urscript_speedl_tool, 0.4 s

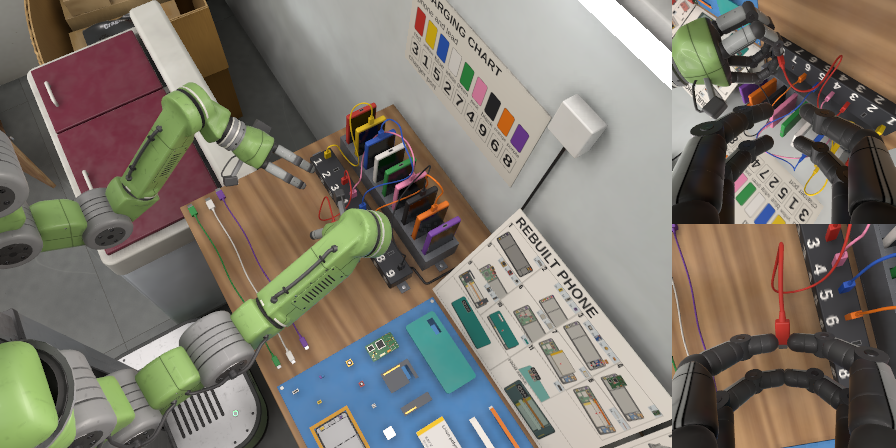R -14 1052 448, -18 92 36, 95 7 30, 7, tips 19 -12 130, 18 11 130, -18 6 129, -18 -6 129. L -85 937 538, 75 64 -16, -43 66 62, 24, tips 19 22 146, 18 -18 146, -18 -18 146, -18 18 146. Base. Camera 1172, -1 91 42, 100 2 0

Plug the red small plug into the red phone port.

speedl(in_tool([0.153, 0.007, -0.011, 0.11, 0.56, -0.45]), a=5) # right
rq_move(255) # right
set_thumb([0.000, 0.000, 0.000]) # right
set_index([0.000, 0.000, 0.000]) # right
set_middle([0.000, 0.000, 0.000]) # right
set_ring([0.000, 0.000, 0.000]) # right
speedl(in_tool([-0.013, 0.006, 0.017, -0.03, -0.18, 0.21]), a=5) # left
rq_move(207) # left
set_thumb([0.000, -0.003, 0.001]) # left
set_index([0.000, -0.002, 0.002]) # left
set_middle([0.000, -0.002, 0.001]) # left
set_ring([0.000, 0.002, 0.002]) # left
set_base([0.000, 0.000, 0.000])
